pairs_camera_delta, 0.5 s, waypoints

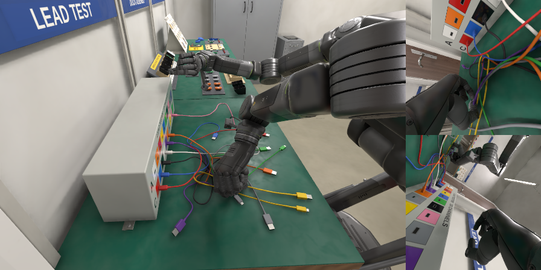R -110 -209 707, -88 26 -39, 46 29 -84, 10, tips 17 29 107, 17 65 108, 6 44 74, -10 40 66, -21 40 60. L 78 155 533, 20 97 16, 84 -25 47, 0, tips 16 -34 107, 19 -54 109, 6 -44 74, -10 -40 66, -21 -39 60. Base. Camera 431, -2 -83 -56

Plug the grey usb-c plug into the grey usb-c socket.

R: position x=+0 y=+0 z=+0 grip=+1 thumb thumb_x=+0 thumb_y=+0 thumb_z=+0 index index_x=+0 index_y=+0 index_z=+0 middle middle_x=+0 middle_y=+0 middle_z=+0 ring ring_x=+0 ring_y=+0 ring_z=-1 little little_x=+0 little_y=+0 little_z=+0 | L: position x=+1 y=+3 z=-3 rotation rx=+0.0 ry=-0.1 rz=+0.0 grip=+1 thumb thumb_x=+3 thumb_y=-7 thumb_z=-3 index index_x=+2 index_y=+9 index_z=-4 middle middle_x=+0 middle_y=+0 middle_z=-3 ring ring_x=+0 ring_y=+0 ring_z=-3 little little_x=+0 little_y=+0 little_z=-3 | base forward=+0 left=+0 turn_left=+0.0
